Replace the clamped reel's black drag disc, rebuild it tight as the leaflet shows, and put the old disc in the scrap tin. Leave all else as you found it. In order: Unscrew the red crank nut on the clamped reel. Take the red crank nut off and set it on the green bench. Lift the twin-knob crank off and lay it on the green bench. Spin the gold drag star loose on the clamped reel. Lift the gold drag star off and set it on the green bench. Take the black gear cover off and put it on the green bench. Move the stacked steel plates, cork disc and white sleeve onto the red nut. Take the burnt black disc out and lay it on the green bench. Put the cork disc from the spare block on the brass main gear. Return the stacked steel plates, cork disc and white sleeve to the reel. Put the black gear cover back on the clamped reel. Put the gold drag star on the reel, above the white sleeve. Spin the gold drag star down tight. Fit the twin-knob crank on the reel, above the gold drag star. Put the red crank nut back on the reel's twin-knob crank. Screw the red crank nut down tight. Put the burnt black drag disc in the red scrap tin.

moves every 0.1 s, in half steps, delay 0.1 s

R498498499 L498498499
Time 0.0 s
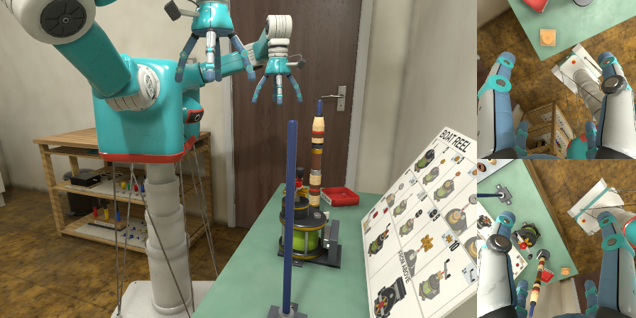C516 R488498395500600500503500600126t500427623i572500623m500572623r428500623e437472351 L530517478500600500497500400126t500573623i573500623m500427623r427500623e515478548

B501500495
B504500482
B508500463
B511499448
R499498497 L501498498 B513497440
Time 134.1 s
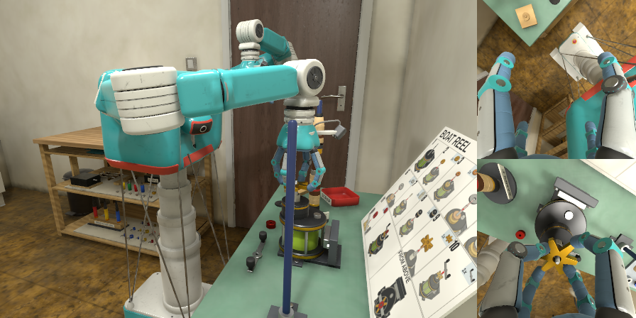C516 R530553389500600500438500421026t500480622i533500622m500520622r468500623e466507356 L509517491500600500467500406126t500573623i573500623m500427623r427500623e546478552

R497502501502452501500i490499497r511499497
R499500502502470501500i490499497r511499497
R499498502500490500500i490499497r511499497
Ri490499497r511498497
Ri490498497r511498497
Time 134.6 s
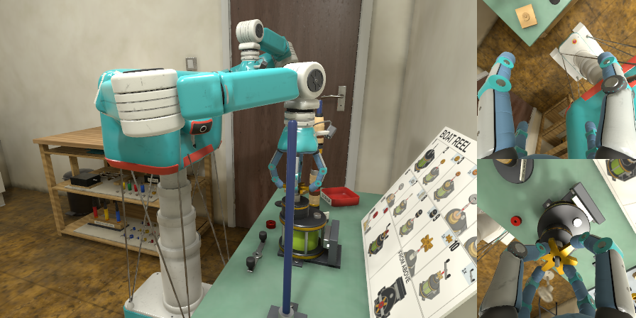C516 R530554389500600500468500405026t500481622i533500622m500520622r468500623e466508356 L509517491500600500467500406126t500573623i573500623m500427623r427500623e546478552

Ri490498497r511498497
R498502499i490498498r511498498
R498506499500508500500i490498498r511498498
R500506500500544500500i490498498r511498497e498496499
R499500502499582497500i489498498r512498497
R499500502498600499500t500507497i488498497m500489496r514498496
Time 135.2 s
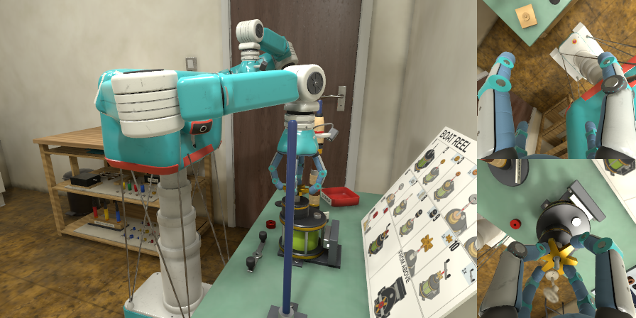C516 R530555389500600500455500411026t500481622i532500622m500521622r468500623e466508356 L509517491500600500467500406126t500573623i573500623m500427623r427500623e546478552

R500500500500602500500t500508497i486498496m500488495r515498496
R499500502500602500500t500509496i484498495m500486494r517498495
R499500502498604499500i484498495r517498495
R499500502498604499500i484498495r516498495
R499500502498596499500i484498495r516498495
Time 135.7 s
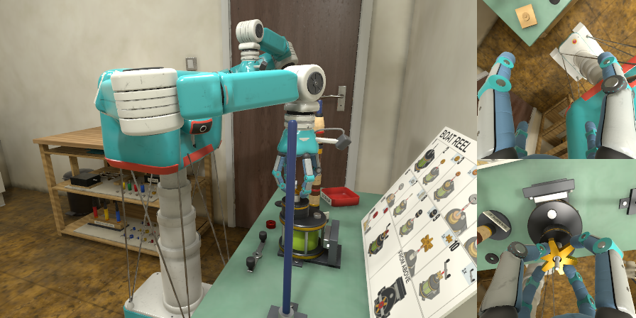C516 R530555389500600500401500487026t500481622i532500622m500520622r468500623e466507356 L509517491500600500467500406126t500573623i573500623m500427623r427500623e546478552

R499500502500558500500i484498495r516498495
R499500502500522500500i484498495r516498495
Ri484498495r516498495
Ri484498495r516498495
Rt500506498i488499497m500490496r512499497
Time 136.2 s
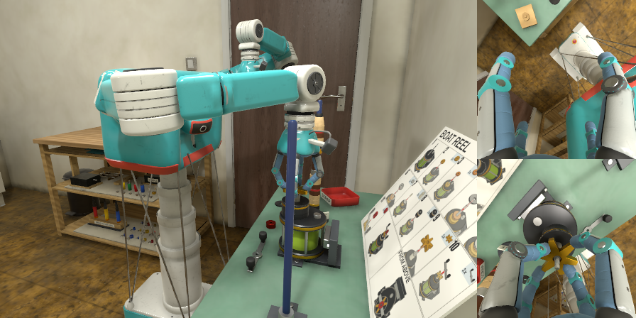C516 R530555389500600500406500533027t500480622i533500623m500521622r468500623e466507356 L509517491500600500467500406126t500573623i573500623m500427623r427500623e546478552

Rt500502499i496500499m500496499r504500499
R496500503t500499500i501500500m500501500r499500500
Rt500498500i502500500m500502500r498500500
R495500502t500497500i503500500m500503500r497500500
R492500503t500496500i504500500m500505500r496500500
R492498503t500482500i512500500m500517500r489500500
R491498505t500471499i519500500m500524500r481500500
R489496504t500464498i525500500m500529500r475500500
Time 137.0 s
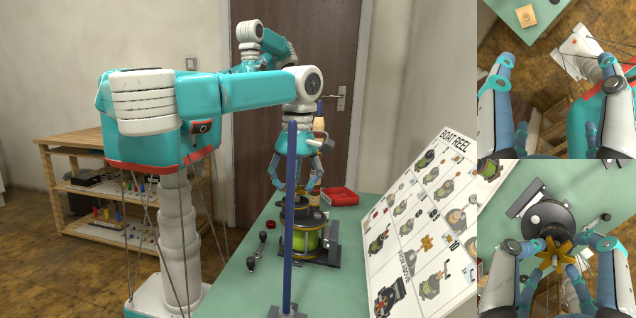C516 R528555390500600500405500533049t500468623i541500623m500530623r460500623e465508356 L509517491500600500467500406126t500573623i573500623m500427623r427500623e546478552

R488496503t500479500i518500500m500522500r482500500
R486496502t500492501i509500500r492500500
R487496505t500501501i499500500m500506500r500500499
R487496505i496500500r503500500
R487498505
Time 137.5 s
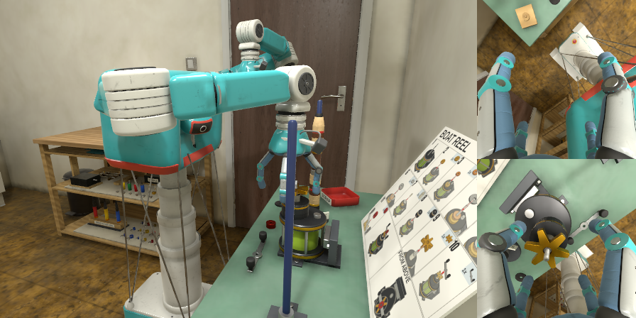C516 R525555391500600500405500533100t500443623i560500623m500556623r442500623e463507355 L509517491500600500467500406126t500573623i573500623m500427623r427500623e546478552

R487498505r501500500
R487496505
R488496503
hold
hold
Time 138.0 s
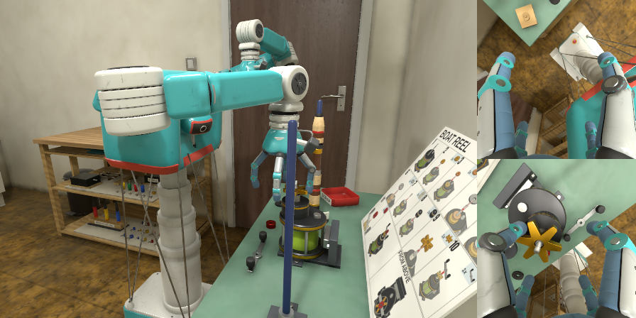C516 R522555392500600500405500533100t500443623i557500623m500557623r443500623e461507354 L509517491500600500467500406126t500573623i573500623m500427623r427500623e546478552

hold
R478496481
R455498468
R441498486
R441496517
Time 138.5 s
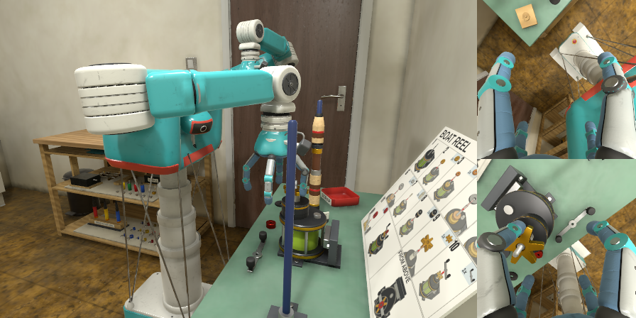C516 R516555388500600500405500532102t500441623i557500623m500557623r443500623e456506352 L509517491500600500467500406126t500573623i573500623m500427623r427500623e546478552

R464496545500500500500t500503501
R492498560t500504501e530500512
R526498554
R550498534t500502500
R558498498
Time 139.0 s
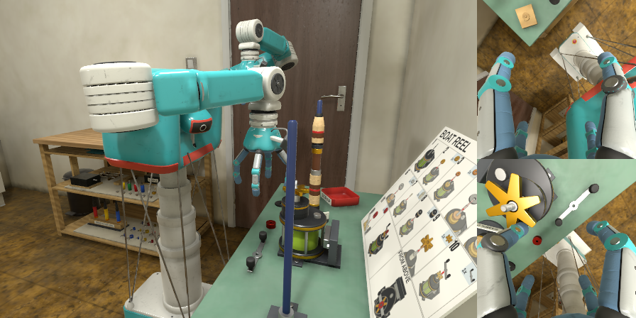C516 R514555399500600500405500533097t500446624i557500623m500557623r443500623e458506352 L509517491500600500467500406126t500573623i573500623m500427623r427500623e546478552

R549498466t500498500
R518498447
R488498441t500496499
R459498456t500496499
R440498483
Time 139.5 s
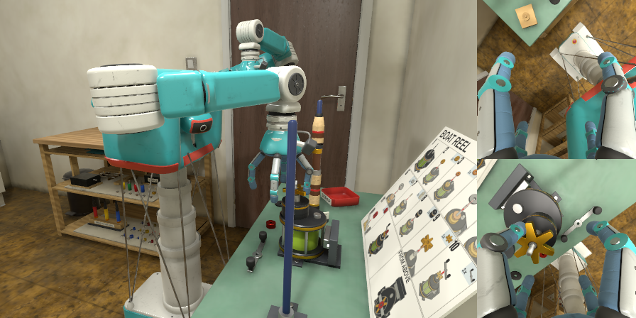C516 R520555389500600500405500532100t500443623i557500623m500557623r443500623e459506353 L509517491500600500467500406126t500573623i573500623m500427623r427500623e546478552

R443498518
R459498545
R492496560t500504501
R524496557
R550498534t500502500
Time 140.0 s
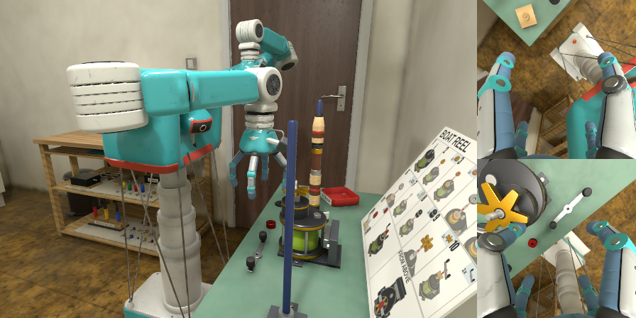C516 R511555397500600500406500533100t500443623i557500623m500557623r443500623e454506351 L509517491500600500467500406126t500573623i573500623m500427623r427500623e546478552

R558500503
R547498469
R524498447t500497500
R489498442t500496500
R460498453t500496500
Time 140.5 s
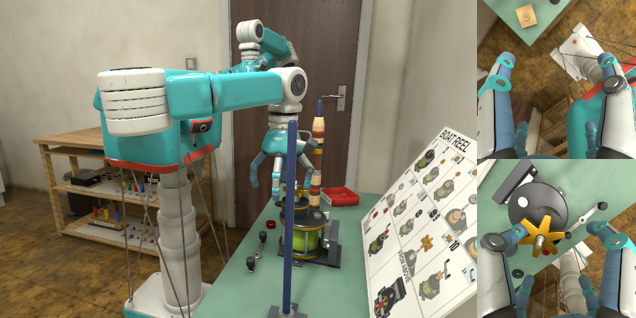C516 R522556392500600500405500532098t500445623i557500623m500557623r443500623e462507354 L509517491500600500467500406126t500573623i573500623m500427623r427500623e546478552

R442496482
R440498516
R459498545
R487498560t500503501e526498510
R523496555t500504501
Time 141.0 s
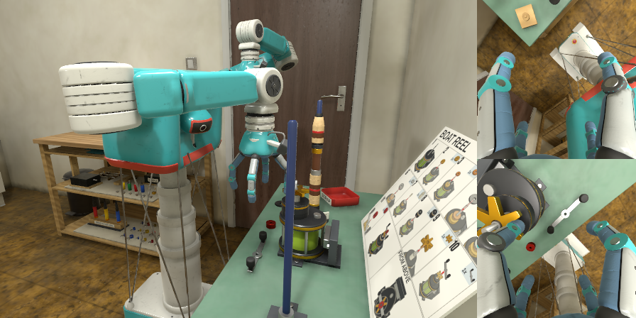C516 R510556394500600500406500533102t500441623i557500623m500557623r443500623e452506350 L509517491500600500467500406126t500573623i573500623m500427623r427500623e546478552

R550498539t500502500
R557500505
R551498471
R523498447
R493498439t500496500
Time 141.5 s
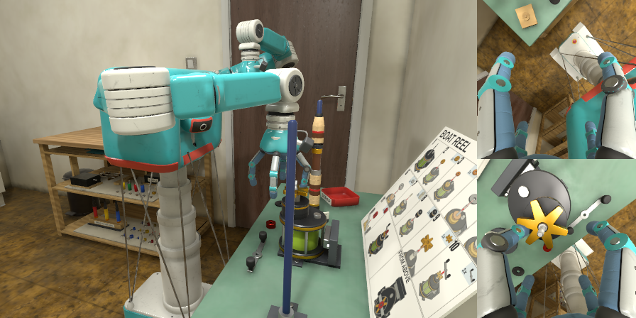C516 R522556395500600500405500532097t500446623i557500623m500557623r443500623e463507355 L509518491500600500467500406126t500573623i573500623m500427623r427500623e546478552

R461498455
R441496479t500498500
R440496514
R457498544t500502500
R488498558t500503500
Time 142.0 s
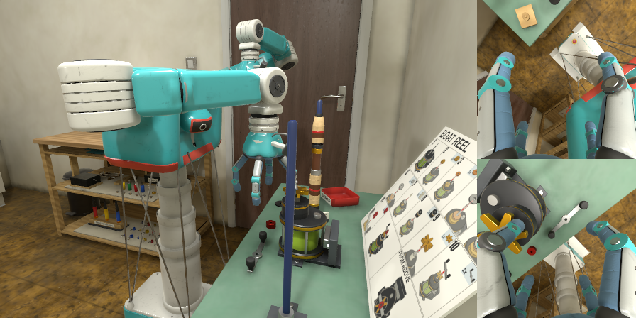C516 R511556390500600500405500533104t500440623i557500623m500557623r443500623e452505350 L509517491500600500467500406126t500573623i573500623m500427623r427500623e546478552

R521496558t500504500
R547498537
R558498507
R548498472
R531498448t500497500
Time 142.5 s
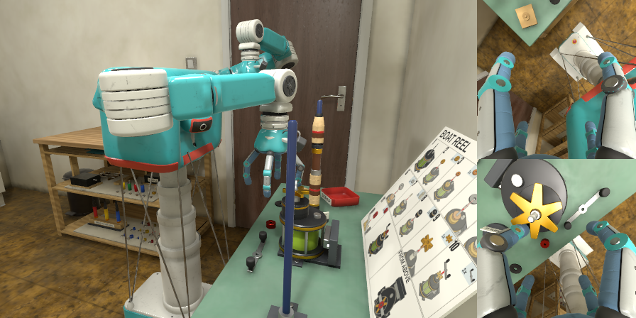C516 R520556398499600500405499532097t500446623i557500623m500557623r443500623e462507355 L509517491500600500467500406126t500573623i573500623m500427623r427500623e546478552

R504498449t500496500
R483498457
R475498464t500495499
R473498472t500497499
R481498480t500502500
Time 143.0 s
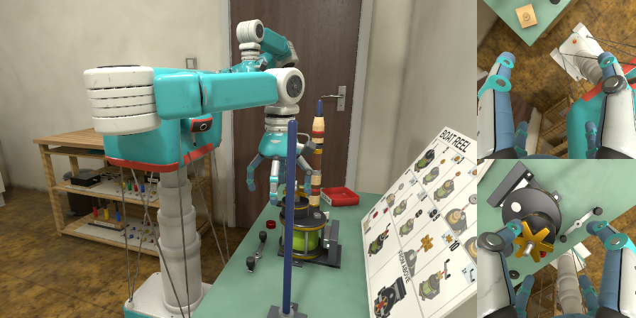C516 R520556390500600501404500529105t500438622i557500623m500557623r443500623e458507352 L509518491500600500467500406126t500573623i573500623m500427623r427500623e546478552

Rt500506501
R489498486t500509502
Rt500511502
Rt500513502
R488498488t500514502
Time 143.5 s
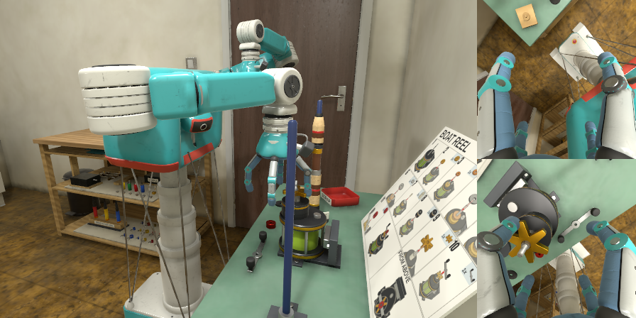C516 R519556389500600501404500529108t500435622i557500623m500557623r443500623e457507352 L509518491500600500467500406126t500573623i573500623m500427623r427500623e546478552

R483498485t500516502
R476498485t500517501
R475498488t500518501
R474498490t500520501
R476498491t500523501
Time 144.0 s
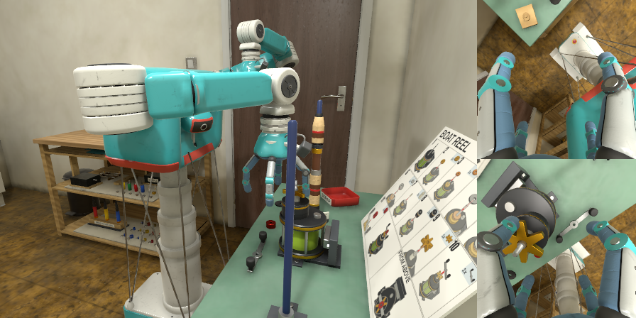C516 R518556389501600501404501529109t500434622i557500623m500557623r443500623e455506351 L509518491500600500467500406126t500573623i573500623m500427623r427500623e546478552

R478498490t500525501
Rt500527501
Rt500529501
R484498492t500530501
R502496496t500532500
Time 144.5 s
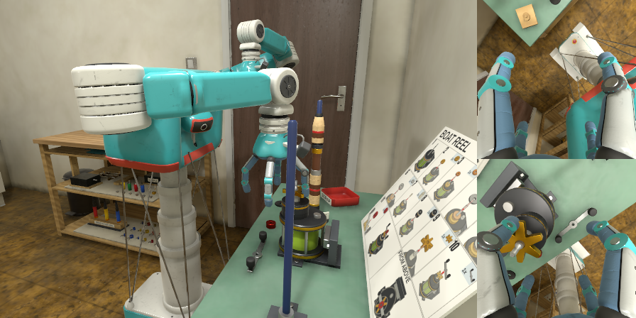C516 R518556388501600501404501529108t500435622i557500623m500557623r443500623e454506351 L509518491500600500467500406126t500573623i573500623m500427623r427500623e546478552

R519492502t500532500
R514474504t500528498
R497452501499502502500
R480438491500488500500t500513498
R472438476501470498500t500493501i496500500m500496500r504500500
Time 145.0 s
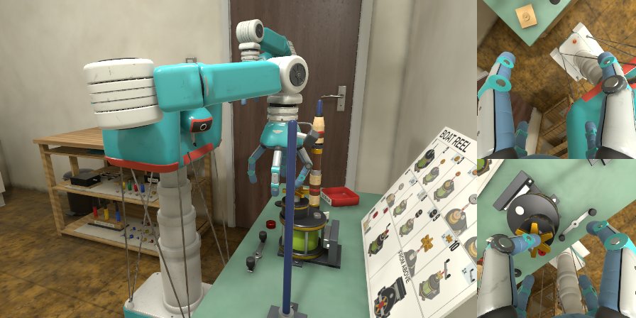C516 R520549388499600500405499530077t500466621i557500623m500557623r443500623e459505353 L509517491500600500467500406126t500573623i573500623m500427623r427500623e546478552

R454454457500440500500t500493502i488500500m500488500r512500500
R437474442500416500500t500502501i488500500m500488500r512500500
R430500441502406501500t500511500i488500500m500488500r512500500
R436522448502404501500t500511500i488500500m500488500r512500500
R443544460500402500500t500511500i488500500m500488500r512500500
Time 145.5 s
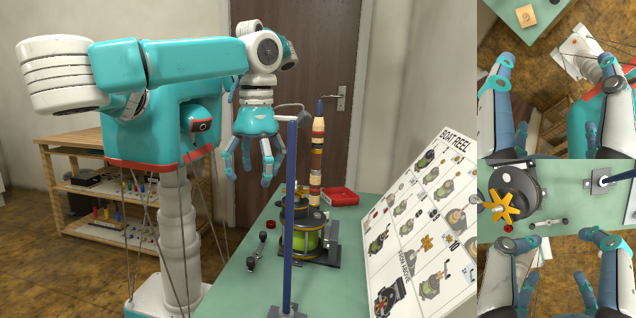C516 R505543375500600500407500462062t500468623i544500623m500544623r456500623e442499348 L509517491500600500467500406126t500573623i573500623m500427623r427500623e546478552

R448560469500402500500t500505500i488500500m500488500r512500500
R456572475502404501500t500504500i488500500m500488500r512500500
R466578482502404501500i488500500m500489500r512500500
R486576491500402500500t500505499i496500499m500496499r504500499e492518498
R509568500500404500500t500501500i497500500m500497500r503500500
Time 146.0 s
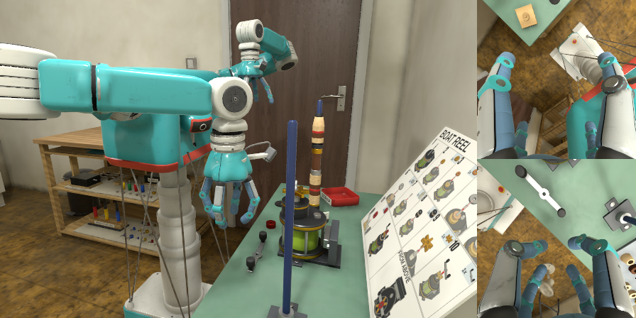C516 R494562368500600500474500403038t500476623i527500623m500527623r473500623e426500346 L509517491500600500467500406126t500573623i573500623m500427623r427500623e546478552

R538560509500408500500t500502500i496500499m500496499r504500499
R555552515500420500500t500505498i489500497m500490497r511500497
R544546514500444500500t500500499i498500500m500499500r502500500
R521536507500474500500t500497501m500501501
R505518503500490500500m500503502
